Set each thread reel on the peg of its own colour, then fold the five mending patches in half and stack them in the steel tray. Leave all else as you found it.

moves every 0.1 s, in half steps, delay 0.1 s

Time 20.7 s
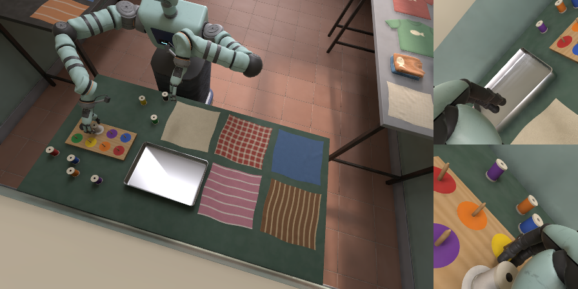C565 R372730375500600500473500404043t512511605i518566605m503566606e343672463 L471684399500600500526500597081t513510603i518411604m503411605e550659419

hold
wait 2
R500480502
R500466502t500499500i500501500
R501460504
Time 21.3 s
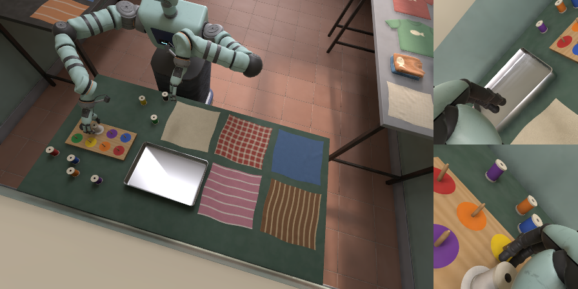C565 R372728375500600500473500404044t513511605i518567605m503568605e343671463 L471684399500600500526500597081t513510603i518411604m503411605e550659419

R505460503i500502500m500501500
R515464506500498500500t500499500
R532466509t500498500m500502500
R557468518500496500500
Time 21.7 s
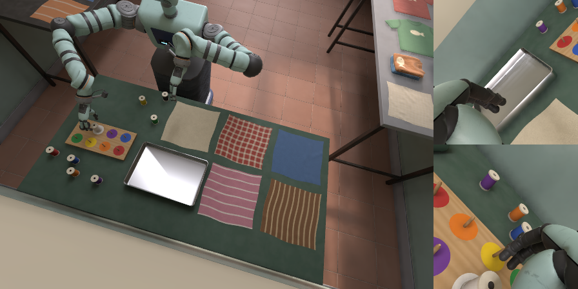C565 R373720375500600500474500403046t513510605i518569605m503569605e343667464 L471684399500600500526500597081t513510603i518411604m503411605e550659419

R583472524500492500500i500501500
R593482526500492500500
R593492526500492500500
R595498528500490500500
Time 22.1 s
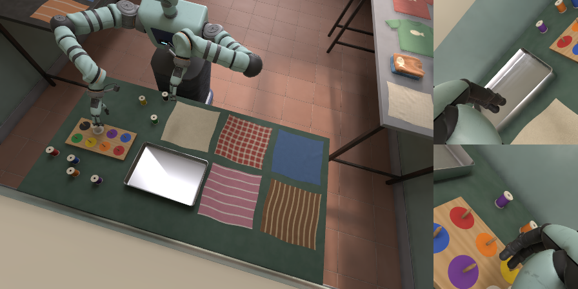C565 R389715379500600500478500402049t513508605i518570605m503570605e347663461 L472684399500600500526500597081t513510603i518411604m503411605e550659419

R598500530500490500500
R595502528500492500500
R591504527502492500500
R585504525500492500500
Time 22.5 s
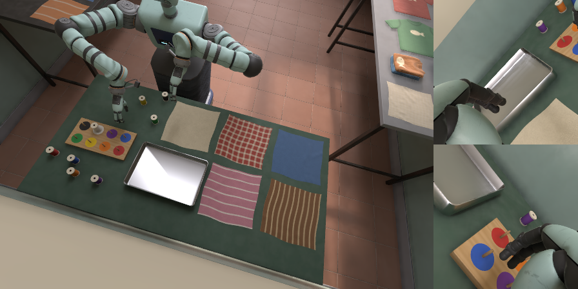C565 R411716385499600500485500401049t513508605i518570605m503570605e355661454 L472684399500600500526500597081t513510603i518411604m503411605e550659419

R577504525500494498500
R566508520500494498500
R555514516500494500500
R545516515
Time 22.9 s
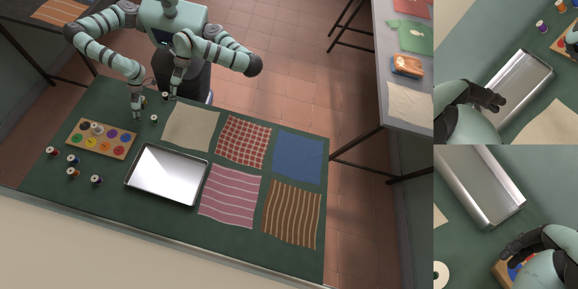C565 R428718390500600500490500401049t513508605i518570605m503570605e365661448 L472684399500600500526500597081t513510603i518411604m503411605e550659419

R538516512500496498500
R532516511
R526512510500498500500
R513506506500498500500
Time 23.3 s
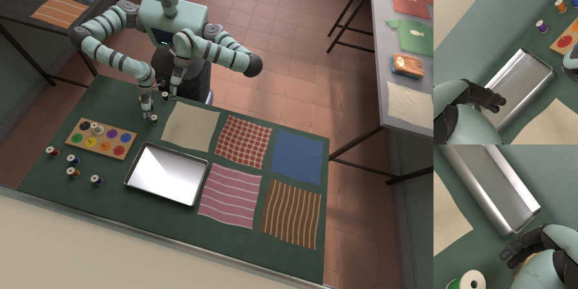C565 R437722392500600500492500400049t513508605i518570605m503570605e371662444 L472684399500600500526500597081t513510603i518411604m503411605e550659419

R503500504
hold
hold
R500502502
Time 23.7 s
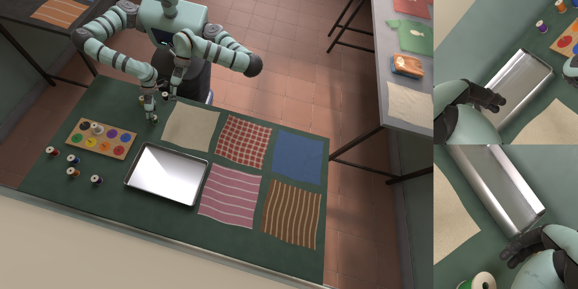C565 R439723393500600500493500400049t513508605i518570605m503570605e372663444 L472684399500600500526500597081t513510603i518411604m503411605e550659419

R500510502t500501500i500499500m501500500
R498518502m501499500
R498524502t500502500i500498500m500498500
R498528502t500505500i500497500
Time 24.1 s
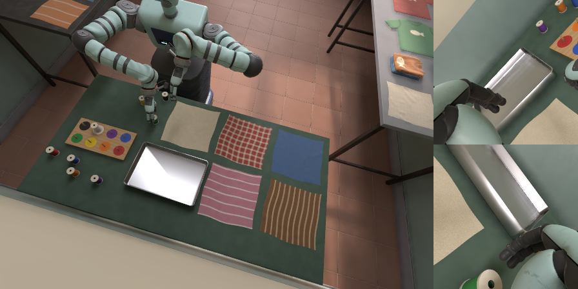C565 R439727393500600500493500400048t513509605i518569605m504570605e373665443 L472684399500600500526500597081t513510603i518411604m503411605e550659419

R498526502t500502500i500498500
R498520502t500504500i500497500m500498500
R498514502t500499500i499500500m500499500e498522498
R498506502i500501500
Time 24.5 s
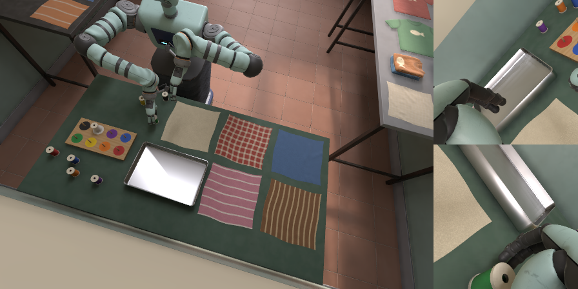C565 R439733393500600500493500400042t513513605i518566605m503568605e373668442 L472684399500600500526500597081t513510603i518411604m503411605e550659419

hold
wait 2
Rt500505500i500495500m500495500
hold
Rt500505500i500495500m500495500
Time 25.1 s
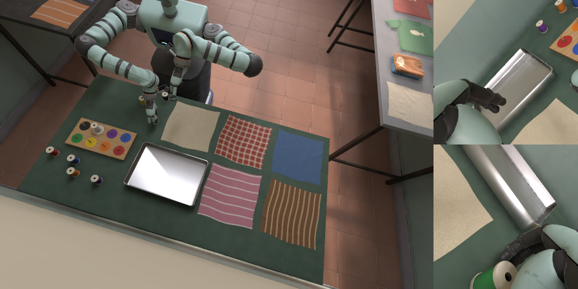C565 R439733393500600500493500400039t513513605i518565605m503565606e373670442 L472684399500600500526500597081t513510603i518411604m503411605e550659419

Rt500504500i500495500m500494500
Rt500504500i500495500m500495500
Rt500504500i500495500m500494500
Rt500505500i500495500m500494500
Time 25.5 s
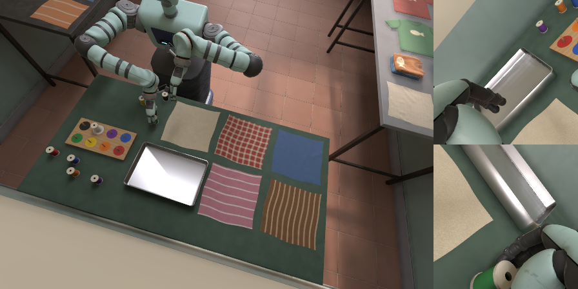C565 R439733393500600500493500400029t513517605i518560605m503559606e373670442 L472684399500600500526500597081t513510603i518411604m503411605e550659419

Rt500501500i500499500m500499500
Rt500507499i500496499m500498499
Rt501514497i499493498m500496498
Rt501518495i499490497m500494497
hold
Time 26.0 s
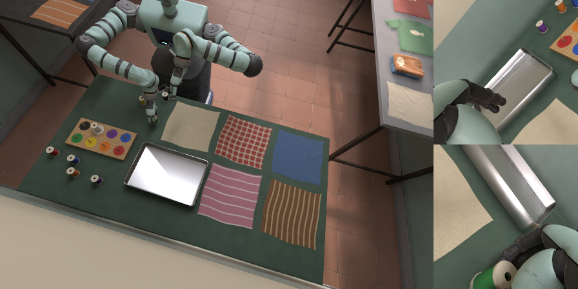C565 R439733393500600500493500400025t513519605i518557605m503557606e373670442 L472684399500600500526500597081t513510603i518411604m503411605e550659419

Rt501517495i500488497m501493498
hold
hold
R498480502
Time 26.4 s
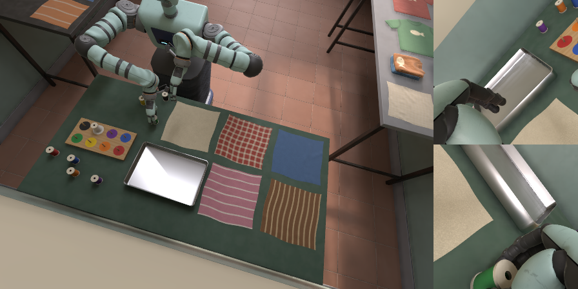C565 R439733393500600500493500400024t513520604i518557605m503556605e373670442 L472684399500600500526500597081t513510603i518411604m503411605e550659419

R498466502
R496460503
R494456501
R492458499
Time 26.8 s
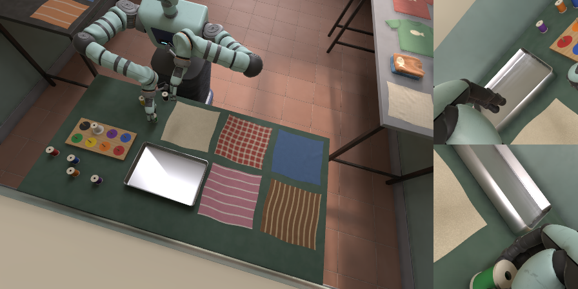C565 R439728392500600500493500400024t513520604i518557605m504556606e372666443 L472684399500600500526500597081t513510603i518411604m503411605e550659419

R490458500
R483462496
R472466492500502500500
R453468487500504500500
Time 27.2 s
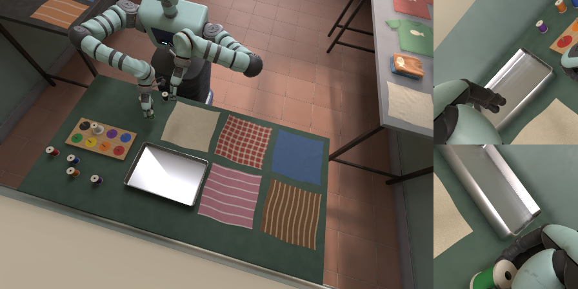C565 R436719392500600500493500400024t513520604i518557605m504556606e370661445 L472684399500600500526500597081t513510603i518411604m503411605e550659419

R434468480500506500500
R417470474500508500500
R407476472500510500500
R404486470500510500500
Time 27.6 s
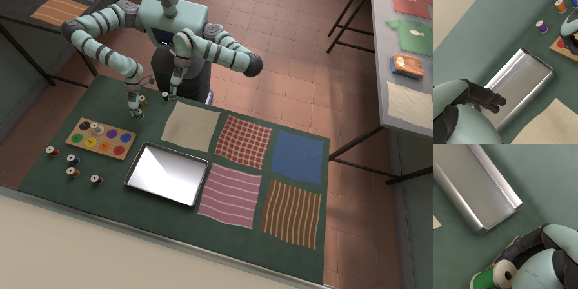C565 R423713387500600500489500401024t513520604i518557605m504556606e362659450 L472684399500600500526500597081t513510603i518411604m503411605e550659419

R406492470500510500500
R407496472498508500500
R407498472498508500500
R406500470500510500500
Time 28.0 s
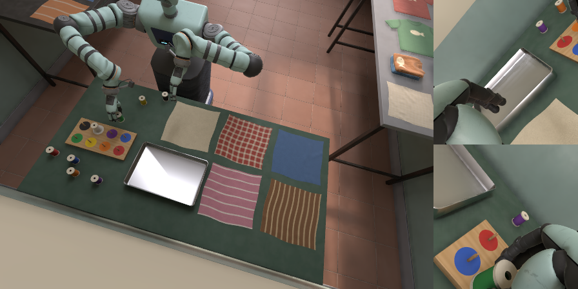C565 R401712380501600500482500402024t513520604i518557605m504556606e352660457 L472684399500600500526500597081t513510603i518411604m503411605e550659419

R406500470500510502500
R411500471498508502500
R417502474498508500500
R424502477500508500500
